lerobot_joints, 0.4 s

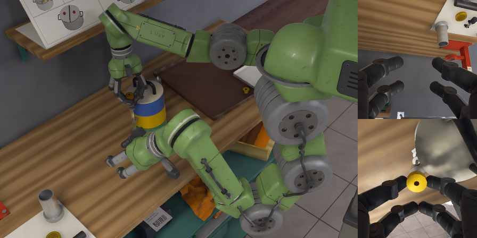R joints -26 51 29 31 125 147 -87, 607 76 207, -7 4 -100, -57 -82 0, 20, tips 19 -18 146, 18 18 146, -18 8 143, -18 -7 142. L joints 39 -15 32 140 151 146 16, 421 322 276, 75 1 -67, -2 100 0, 35, tips 18 26 147, 18 -26 146, -18 -26 146, -18 26 146. Torso joints 742. Base. Camera -103 784 997, 45 -59 -67, -83 -56 -6
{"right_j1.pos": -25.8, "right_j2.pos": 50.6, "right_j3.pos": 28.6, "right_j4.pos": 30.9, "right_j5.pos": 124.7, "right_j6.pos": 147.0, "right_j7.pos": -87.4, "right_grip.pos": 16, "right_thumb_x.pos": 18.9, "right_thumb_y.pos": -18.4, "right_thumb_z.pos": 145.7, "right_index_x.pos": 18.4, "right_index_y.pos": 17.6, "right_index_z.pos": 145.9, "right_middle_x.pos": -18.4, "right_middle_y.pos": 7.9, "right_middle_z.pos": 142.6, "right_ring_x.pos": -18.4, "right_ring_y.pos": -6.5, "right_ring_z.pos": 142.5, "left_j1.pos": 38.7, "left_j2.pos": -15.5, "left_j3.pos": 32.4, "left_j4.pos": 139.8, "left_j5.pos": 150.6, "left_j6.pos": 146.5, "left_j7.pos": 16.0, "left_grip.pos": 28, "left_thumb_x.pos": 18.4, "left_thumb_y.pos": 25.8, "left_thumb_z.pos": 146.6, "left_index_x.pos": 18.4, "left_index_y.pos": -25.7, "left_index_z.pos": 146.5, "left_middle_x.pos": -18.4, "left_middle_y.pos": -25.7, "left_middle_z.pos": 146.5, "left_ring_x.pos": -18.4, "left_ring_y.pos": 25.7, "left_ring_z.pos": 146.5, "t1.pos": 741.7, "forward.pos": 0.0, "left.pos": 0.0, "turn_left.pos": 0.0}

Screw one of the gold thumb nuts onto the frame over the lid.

{"right_j1.pos": -25.9, "right_j2.pos": 49.9, "right_j3.pos": 27.7, "right_j4.pos": 32.0, "right_j5.pos": 125.6, "right_j6.pos": 146.0, "right_j7.pos": -86.5, "right_grip.pos": 4, "right_thumb_x.pos": 18.9, "right_thumb_y.pos": -10.1, "right_thumb_z.pos": 142.9, "right_index_x.pos": 18.4, "right_index_y.pos": 6.4, "right_index_z.pos": 141.5, "right_middle_x.pos": -18.4, "right_middle_y.pos": 6.4, "right_middle_z.pos": 141.8, "right_ring_x.pos": -18.4, "right_ring_y.pos": -5.0, "right_ring_z.pos": 142.2, "left_j1.pos": 38.7, "left_j2.pos": -15.5, "left_j3.pos": 32.4, "left_j4.pos": 139.8, "left_j5.pos": 150.6, "left_j6.pos": 146.5, "left_j7.pos": 16.0, "left_grip.pos": 29, "left_thumb_x.pos": 18.4, "left_thumb_y.pos": 26.4, "left_thumb_z.pos": 146.9, "left_index_x.pos": 18.4, "left_index_y.pos": -25.8, "left_index_z.pos": 147.0, "left_middle_x.pos": -18.4, "left_middle_y.pos": -25.8, "left_middle_z.pos": 147.0, "left_ring_x.pos": -18.4, "left_ring_y.pos": 25.8, "left_ring_z.pos": 147.0, "t1.pos": 741.7, "forward.pos": 0.1, "left.pos": 0.1, "turn_left.pos": 0.0}
